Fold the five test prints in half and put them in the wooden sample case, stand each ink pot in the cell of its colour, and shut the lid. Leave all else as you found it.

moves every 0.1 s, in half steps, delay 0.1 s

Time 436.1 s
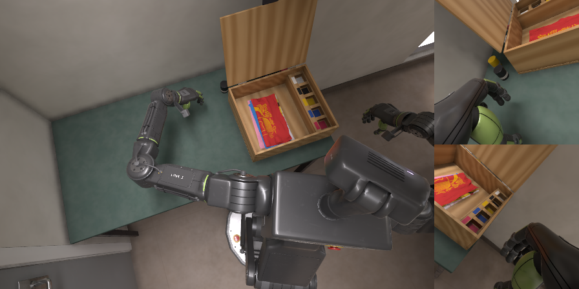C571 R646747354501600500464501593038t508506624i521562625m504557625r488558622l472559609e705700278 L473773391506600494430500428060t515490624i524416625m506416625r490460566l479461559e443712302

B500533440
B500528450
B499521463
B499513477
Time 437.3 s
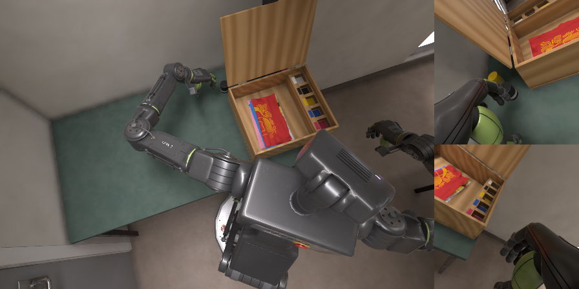C571 R646747340500600499483501599038t508506624i521562625m504557625r488558622l472559609e687700250 L484773410505600493418500443060t515490624i524416625m506416625r490460566l479461559e437712332

L527504521
L534506525
L536508528501500502500
L536510528503500503500
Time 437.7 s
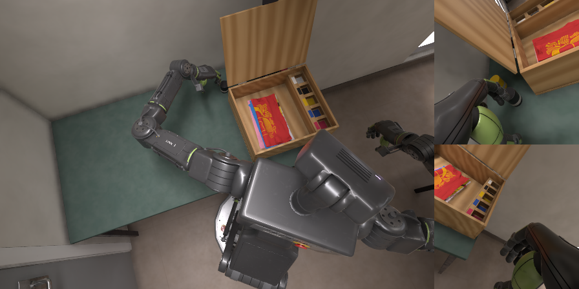C571 R646748340500600499483501599038t508506624i521562625m504557625r488558622l472559609e687700250 L490775416505600494418500443060t515490624i524416625m506416625r490460566l479461559e441718337

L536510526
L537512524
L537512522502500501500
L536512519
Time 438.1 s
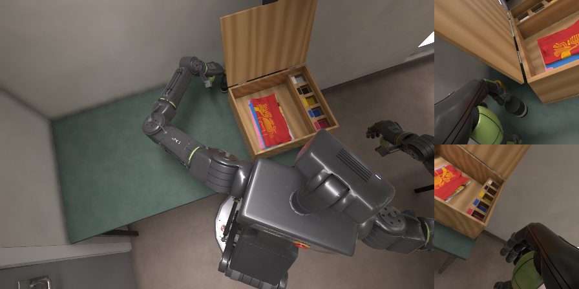C571 R646748340500600499483501599038t508506624i521562625m504557625r488558622l472559609e687700250 L499778423503600495418500443060t515490624i524416625m506416625r490460566l479461559e450725344

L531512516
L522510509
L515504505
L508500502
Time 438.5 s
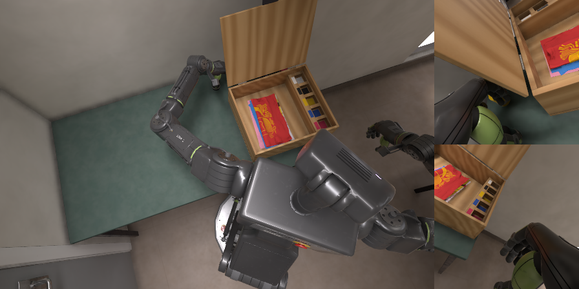C571 R646748340500600499483501599038t508506624i521562625m504557625r488558622l472559609e687700250 L504781425503600495418500443060t515490624i524416625m506416625r490460566l479461559e453727346

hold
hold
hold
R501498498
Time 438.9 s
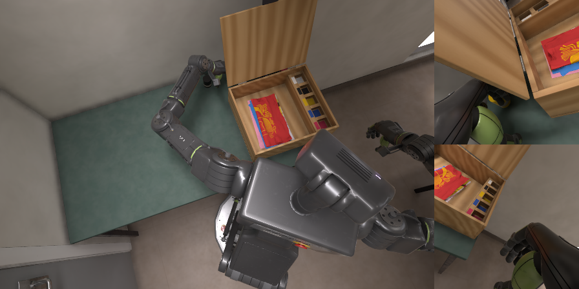C571 R646748340500600499483501599038t508506624i521562625m504557625r488558622l472559609e687700250 L505781426503600496418500443060t515490624i524416625m506416625r490460566l479461559e454728347

hold
hold
L494496498502502501500
L486494498504502501500
L479490500505504504500
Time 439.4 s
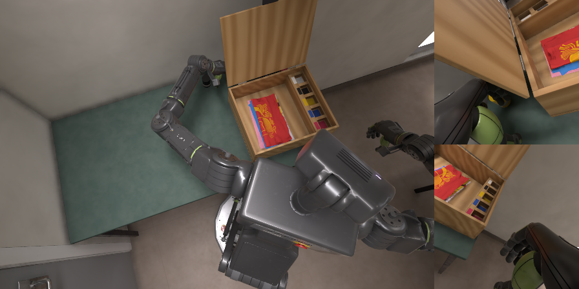C571 R646748340500600499483501599038t508506624i521562625m504557625r488558622l472559609e687700250 L504780426503600497417500444060t515490624i524416625m506416625r490460566l479461559e453727346

L472488502509506505500
L467488505511506505500
L465490506510508507500
L464494508508508507500
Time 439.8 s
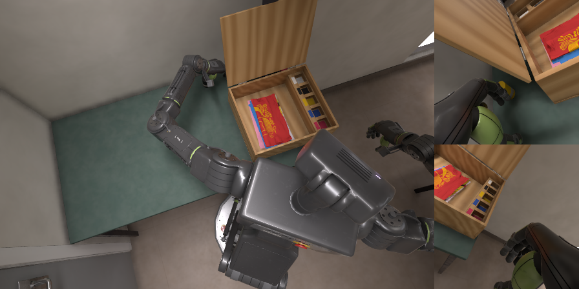C571 R646748340500600499483501599038t508506624i521562625m504557625r488558622l472559609e687700250 L498779427499600503415501448060t515490624i524416625m506416625r490460566l479461559e451726345

L465498510509508505500
L464502514511508505500
L464504514511508505500
L469506513509506505500
